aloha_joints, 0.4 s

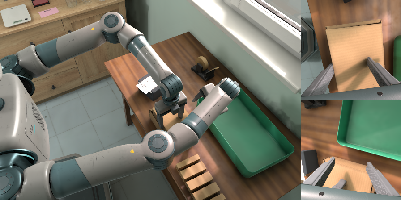R joints 92 7 -88 36 109 -86 -161, 794 -26 121, -7 36 -93, 17 -92 -36, 90. L joints 104 9 -110 83 101 -74 -8, 653 -20 85, 7 2 -100, 98 18 8, 91. Torso joints 579. Camera 384 -560 1035, 18 57 -80, 95 -30 0
[1.811, 0.151, -1.913, 1.455, 1.770, -1.294, -0.140, 0.71, 1.605, 0.115, -1.538, 0.636, 1.909, -1.496, -2.811, 0.70, 0.579]

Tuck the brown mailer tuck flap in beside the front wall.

[1.895, 0.152, -1.952, 1.661, 1.696, -1.239, 0.067, 0.70, 1.607, 0.119, -1.538, 0.643, 1.907, -1.496, -2.807, 0.70, 0.578]
